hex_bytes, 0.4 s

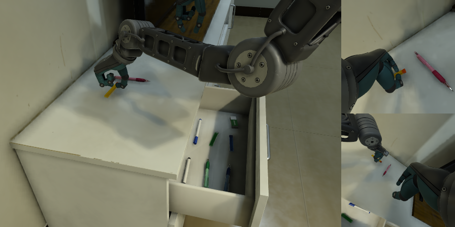R 57 292 851, 1 100 0, -97 1 23, 12, tips 15 27 124, 15 66 126, 6 44 75, -10 40 66. L -174 449 761, 3 100 9, 96 0 -29, 2, tips 18 -34 106, 18 -57 108, 7 -45 65, -10 -42 57. Camera 918, 0 58 81, 100 0 0

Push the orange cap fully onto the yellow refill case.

800800800800800800DF08008008008008008008008008008008008008079BE69D80FB8B7DBFFF800800800800800800800806821800810818
